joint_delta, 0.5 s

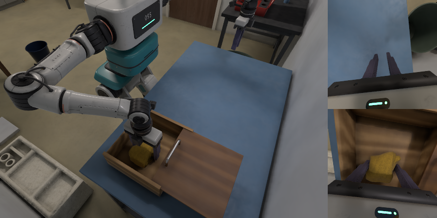R joints 115 78 -126 111 -89 77 -59, 387 -404 26, 0 0 -100, 100 1 0, 90. L joints 117 53 -116 91 -74 86 -152, 491 327 137, 0 0 -100, 10 100 0, 30. Torso joints 282. Base. Camera 615 -651 705, -32 54 -78, 86 51 1

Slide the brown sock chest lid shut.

R536509536506528567496507 B500500500
